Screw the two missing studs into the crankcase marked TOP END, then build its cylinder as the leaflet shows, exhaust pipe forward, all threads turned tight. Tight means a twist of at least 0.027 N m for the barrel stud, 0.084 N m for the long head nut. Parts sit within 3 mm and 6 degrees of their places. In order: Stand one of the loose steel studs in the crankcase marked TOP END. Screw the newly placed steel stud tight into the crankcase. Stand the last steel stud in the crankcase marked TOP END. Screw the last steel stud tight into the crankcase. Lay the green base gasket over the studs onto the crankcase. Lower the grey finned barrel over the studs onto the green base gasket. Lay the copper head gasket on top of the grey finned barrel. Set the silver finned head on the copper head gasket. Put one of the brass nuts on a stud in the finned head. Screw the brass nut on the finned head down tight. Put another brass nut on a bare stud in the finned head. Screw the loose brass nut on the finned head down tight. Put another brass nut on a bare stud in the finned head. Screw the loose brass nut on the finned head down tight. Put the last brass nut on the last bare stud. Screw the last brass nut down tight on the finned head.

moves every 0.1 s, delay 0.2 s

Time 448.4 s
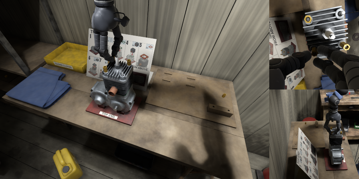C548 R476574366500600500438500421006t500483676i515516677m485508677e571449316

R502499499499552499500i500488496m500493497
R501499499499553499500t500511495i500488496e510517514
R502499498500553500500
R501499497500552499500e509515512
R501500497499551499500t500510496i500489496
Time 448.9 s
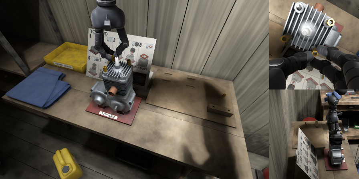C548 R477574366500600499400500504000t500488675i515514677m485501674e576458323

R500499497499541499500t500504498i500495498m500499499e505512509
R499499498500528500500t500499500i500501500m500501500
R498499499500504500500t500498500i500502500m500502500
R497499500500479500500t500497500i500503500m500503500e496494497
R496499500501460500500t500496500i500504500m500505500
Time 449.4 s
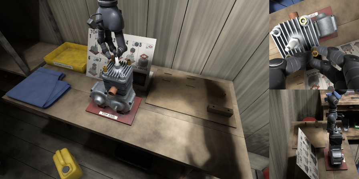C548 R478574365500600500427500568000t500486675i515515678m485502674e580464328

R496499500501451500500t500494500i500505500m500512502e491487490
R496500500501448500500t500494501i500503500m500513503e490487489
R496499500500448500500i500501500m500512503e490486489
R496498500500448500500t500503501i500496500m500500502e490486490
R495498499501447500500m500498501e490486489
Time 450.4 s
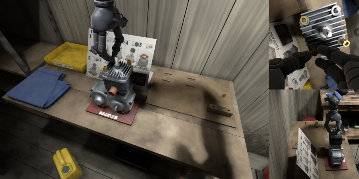C548 R476574366500600500444500417007t500484677i515516678m485512678e571450317

R499499499500499500500t500505498i500497499m500498499
R499499500500524500500t500510496i500491497m500495497
R500499501500542500500t500515494i500488496m500493496e510514514
R502500501500549500500t500515493m500492496
R502499500500552500500i500488496e511516515
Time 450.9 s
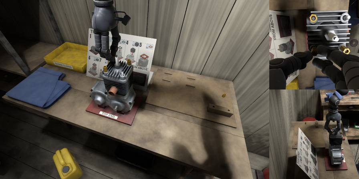C548 R475574366500600500451500413001t500487676i515514678m485506676e570448315

R502499499499553500500i500487495
R501500499499553499500t500513494e509517514
R501499498499553499500
R501499497500553499500e509516513
R501500497500552500500
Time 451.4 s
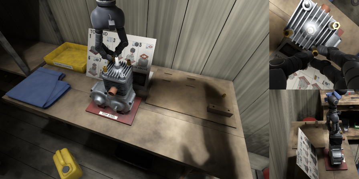C548 R477574366500600499401500487000t500488676i515514678m485502674e576456322

R501500497499551500500t500511495i500489496e508515512
R500500497499541500500t500505498i500495498m500499499
R499499497500529499500t500499500i500501500m500501500
R498499498500515499500t500498500i500502500m500502500
Rt500497500i500503500m500504500
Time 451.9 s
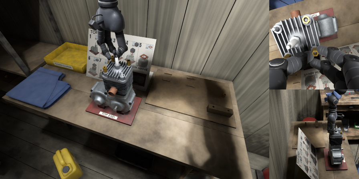C548 R478574365499600500424500565000t500488676i515515678m485502674e580464328

R498500499500501500500t500496500i500504500m500505501
Rt500494500i500505500m500512502
Rt500493500i500502500m500512503
Rt500496500m500511503
R499499499500498500500m500507502
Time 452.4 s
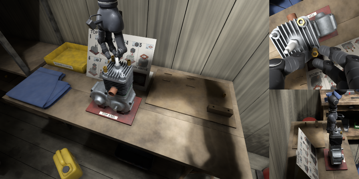C548 R478575365500600500430500571010t500482676i515520678m485510675e581465329

R498499500500485500500
R497499501500469500500e494492494
R496499501501457500500
R496498500501452500500
R496498499501450500500m500501500e491486490
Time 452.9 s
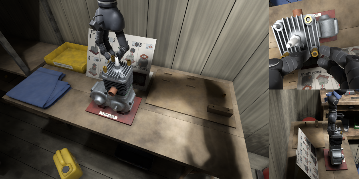C548 R478574366500600499412500548018t500479676i515520678m485519678e580463327

R496498500500449500500e489484488
R496499499500448500500t500504500i500495500m500496500e489485488
R495499498501448500500e490486489
R495499498501447501500t500504500i500495500e490486488
R496498498501447501500t500504500i500495500m500495500e489486487
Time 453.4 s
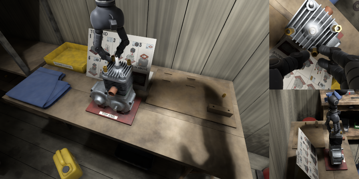C548 R477574366500600499409500459015t500480676i515518678m485518678e574455321

R497499497500449500500t500504500i500495500m500496500e489487487
R497499497501460500500t500504500i500500499m500496500
R497499498501475500500t500499500i500500499m500495500
R499499499500501500500
R500499500499526500500m500495500e506509509
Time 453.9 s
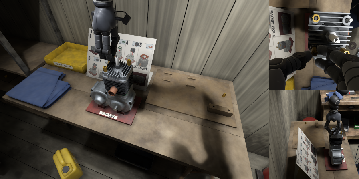C548 R475574365500600500469500405006t500485677i515515679m485512678e569447314

R501500502500543500500t500506498i500496499m500498499
R502500502500550500500t500512496i500492497m500495497e511516515
R502499501500552500500t500517493i500487495m500492495
R502499500499553499500t500514494
R501500499499552499500i500486495e508517515
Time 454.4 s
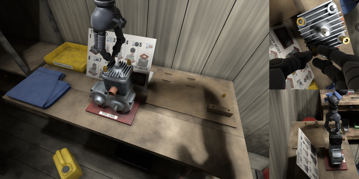C548 R476574366500600500422500438001t500487676i515515678m485506676e572452318

R501499498499553499500
R501499498500553500500e509515512
R501499498500552500500
R501499497500550499500t500509496i500489496m500498499
R500500497499539499500t500504499i500496499m500499500e504512509
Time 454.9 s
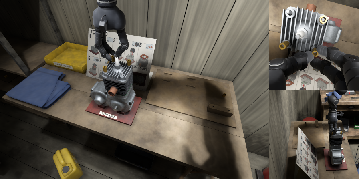C548 R478574366500600500404500527000t500488675i515514678m485502674e578460325

R499500498500525500500t500499500i500501500m500501500
R498499499500498500500t500498500i500502500m500502500
R497499500500473500500t500497500i500503500m500504500
R496499501500458500500t500496499i500504499m500505500e491489492
R495499501501453500500t500494500i500504499m500511502e490486490
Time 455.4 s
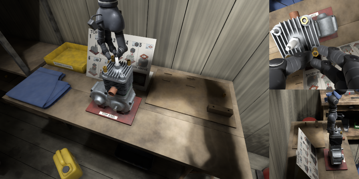C548 R478574365500600499420500560001t500486676i515516678m485503674e581465328

R495499500501450500500t500494501i500503500m500512503e490485489
R496499499501448500500i500501500m500511503e490486490
R496499499501448500500t500503501i500496501m500500503e490486489
R495498498500447500500m500498501e490486488
R496499498500447500500t500505500i500495500e489486488
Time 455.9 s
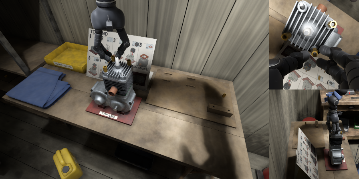C548 R477574366500600500403500477016t500479676i515520678m485516677e576457323

R496499497501447501500t500505500i500494500m500495500e490485487
R496499497501448501500t500505500i500494500m500495500
R497498497501459500500t500501500i500499500
R498498498500475500500t500502499i500498499m500499500
R499499499500501500500t500506497i500494497m500497498
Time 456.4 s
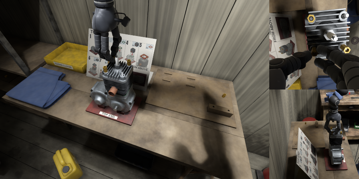C548 R475575365500600500460500408005t500485677i515514679m485510678e570449316

R500500501500526500500t500512495i500489496m500493497e506509509
R501500501500543500500t500516493i500486494m500490495
R501499501499550500500e510516514
R502499500499552500500
R502499499499553499500
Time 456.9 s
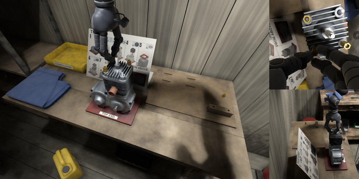C548 R476574366500600500435500424000t500487676i515513678m485503675e571450317

R502500499500553499500i500486494e509517515
R501499498500552499500
R501499497499552499500e508515512
R501500497499552500500
R501499497500549500500t500510496i500488496e508515511
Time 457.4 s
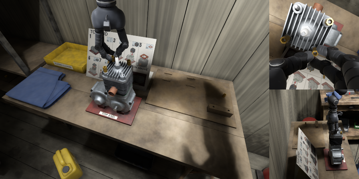C548 R477574366500600500400500508000t500488676i515514678m485502674e577459324

R500499497500539499500t500504499i500495499m500499500
R499500498499527499500t500499500i500501500m500501500
R499500498499514500500t500498500i500502500m500502500
R498500499500505500500t500497499i500503499m500504500
Rt500496499i500504499m500505500
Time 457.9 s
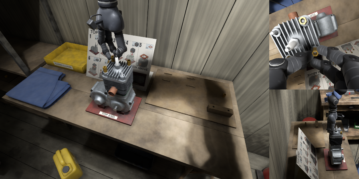C548 R478574365500600499428500570000t500487676i515515679m485502674e580465329

R498499499t500493500i500505499m500512502
Rt500493501i500503500m500512503
R499499499500496500500t500496501m500511503
R498499500500482500500m500507502e497495496
R497499501500467500500i500499500
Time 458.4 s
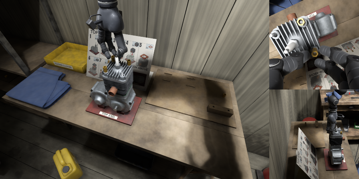C548 R478574365500600500429500571015t500479676i515520678m485514676e581466329

R496499501501456500500
R496499500501452500500e492487491
R496499500500449500500m500501501e490484489
R495498499500448500500e490484488
R495498499501448501500t500505500i500496500m500496500e491486489
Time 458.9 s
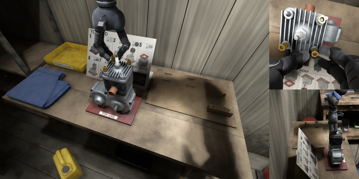C548 R477575366500600499401500510018t500478677i515520678m485519677e578461325

R495499498501448501500m500495500e491486488
R496499498501447500500t500505500i500496500m500495500e490486488
R496499497501447500500t500505500i500495500m500495500e489486488
R496498497500450500500t500505500m500495500e490487488
R498499497500461500500t500500499i500501500m500495500e492490490
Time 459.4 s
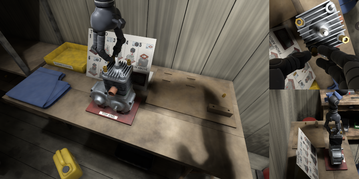C548 R476574366500600500433500426009t500483677i515516678m485515678e572452319

R498499498500479500500t500499500m500495500
R499499499500506500500t500502499i500498499m500500499
R500500501500530500500t500508498i500493498m500497498
R502500502500545500500t500513496i500490497m500495497e511515515
R502500501500551500500t500515494i500488496m500491497
